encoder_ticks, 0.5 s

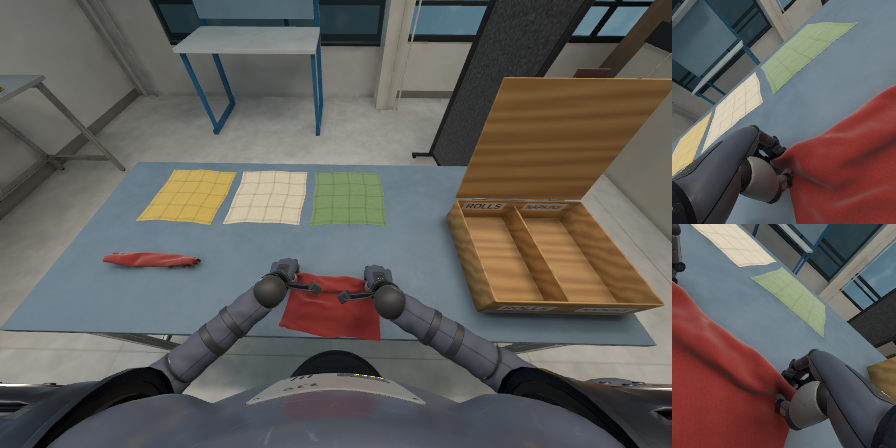R joints 3 30 -53 114 -12 -72 63, 378 -106 13, 0 0 -100, 100 -1 0, 10, tips 16 39 121, 21 62 123, 4 66 124, -12 65 122, -27 67 109. L joints -2 28 -41 113 -8 -67 50, 401 136 13, 0 0 -100, -100 1 0, 6, tips 16 -42 121, 21 -60 124, 4 -65 124, -13 -63 122, -28 -65 110. Torso joints 834. Base. Head 0 54. Camera 123 0 715, 58 0 -81, 0 -100 0
2083,2390,1442,3346,1908,1233,2760,10,16,39,121,21,62,123,4,66,124,-12,65,122,-27,67,109,2024,2368,1584,3333,1954,1291,2621,6,16,-42,121,21,-60,124,4,-65,124,-13,-63,122,-28,-65,110,834,0,0,2048,2048,2666

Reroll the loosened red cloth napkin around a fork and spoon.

2080,2391,1441,3349,1905,1232,2761,0,16,48,119,21,54,123,4,59,124,-12,58,122,-28,61,109,2020,2369,1584,3335,1951,1292,2623,0,17,-49,118,21,-56,122,4,-61,124,-13,-61,122,-28,-62,110,834,0,0,2048,2047,2666
